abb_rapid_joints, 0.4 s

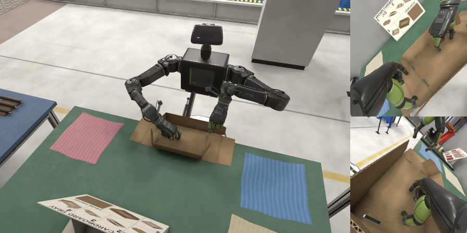R joints 85 32 -76 81 110 -72 -44, 513 -63 13, 0 2 -100, 0 100 2, 40, tips 13 11 118, 15 87 121, 6 44 74, -10 40 66, -22 39 59. L joints 97 51 -72 122 74 -89 58, 444 157 103, 0 1 -100, -98 20 1, 44, tips 15 -7 120, 15 -87 121, 6 -43 74, -10 -40 66, -22 -39 60. Torso joints 238. Base. Camera 1233 220 1014, -64 -23 -73, -32 95 -2
T_ROB_R: MoveAbsJ [84.8,32.3,-76.2,81.0,109.9,-71.7,-44.5], vmax, fine, tool0;
T_ROB_R: g_MoveTo 39.8;
T_ROB_R: Set_thumb [13.5,10.5,118.0];
T_ROB_R: Set_index [15.2,87.1,121.2];
T_ROB_R: Set_middle [6.2,43.6,74.5];
T_ROB_R: Set_ring [-10.0,40.1,65.9];
T_ROB_R: Set_little [-21.5,39.0,59.3];
T_ROB_L: MoveAbsJ [97.1,50.9,-72.3,122.3,74.4,-88.7,58.2], vmax, fine, tool0;
T_ROB_L: g_MoveTo 43.6;
T_ROB_L: Set_thumb [15.3,-6.7,120.3];
T_ROB_L: Set_index [15.5,-87.2,121.2];
T_ROB_L: Set_middle [6.0,-43.4,74.0];
T_ROB_L: Set_ring [-10.1,-40.2,65.9];
T_ROB_L: Set_little [-21.7,-39.1,59.5];
Set_torso [237.8];
Set_base [0.0,0.0,0.0];

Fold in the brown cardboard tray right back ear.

T_ROB_R: MoveAbsJ [84.5,32.1,-77.1,80.7,109.0,-72.2,-44.6], vmax, fine, tool0;
T_ROB_R: g_MoveTo 36.1;
T_ROB_R: Set_thumb [13.6,10.1,117.9];
T_ROB_R: Set_index [16.4,79.2,121.9];
T_ROB_R: Set_middle [6.2,43.6,74.6];
T_ROB_R: Set_ring [-10.1,40.2,65.3];
T_ROB_R: Set_little [-21.2,39.1,59.3];
T_ROB_L: MoveAbsJ [94.7,59.1,-68.7,126.7,81.5,-82.5,43.7], vmax, fine, tool0;
T_ROB_L: g_MoveTo 44.1;
T_ROB_L: Set_thumb [14.8,-6.4,119.4];
T_ROB_L: Set_index [15.0,-87.2,120.6];
T_ROB_L: Set_middle [6.8,-43.4,74.6];
T_ROB_L: Set_ring [-10.2,-40.3,65.6];
T_ROB_L: Set_little [-21.4,-39.0,59.5];
